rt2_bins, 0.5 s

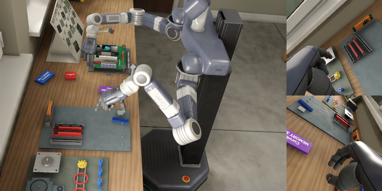R 542 -111 108, 2 12 -99, 14 98 13, 15, tips 15 32 124, 24 62 126, 6 62 125, -10 40 66, -21 39 60. L 431 396 251, 1 1 -100, -100 0 -1, 72, tips 15 13 123, 15 -106 123, 6 -43 74, -10 -40 66, -21 -39 59. Base. Camera 456 1470 1293, -11 -74 -66, -99 4 11

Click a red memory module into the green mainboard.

0 128 128 128 128 128 128 216 128 128 128 128 128 128 128 128 128 128 128 128 128 128 128 128 128 128 128 128 128 63 128 128 128 128 128 128 128 128 128 128 128 128 128 128 128 130 193 140
